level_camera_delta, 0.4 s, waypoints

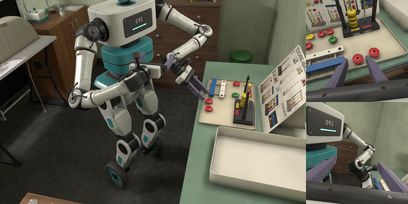R -10 535 1094, 35 7 93, 94 -3 -35, 128. L 223 797 1156, 68 67 -31, -42 0 -91, 54. Base. Camera 1645, -3 58 81, 100 6 0

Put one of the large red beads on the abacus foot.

R500500500 L525525487500500501475 B500500500
